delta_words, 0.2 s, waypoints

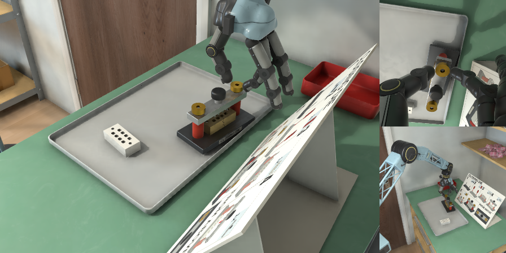R 101 428 691, -1 100 -1, 81 1 -59, 27, tips 0 -26 176, 30 99 175, 0 23 178, -30 103 173. Camera 538, 0 63 78, 100 0 0

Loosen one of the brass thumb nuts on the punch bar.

R up 1 cw 24 open 3t500499500i500511493m500502500r500510494
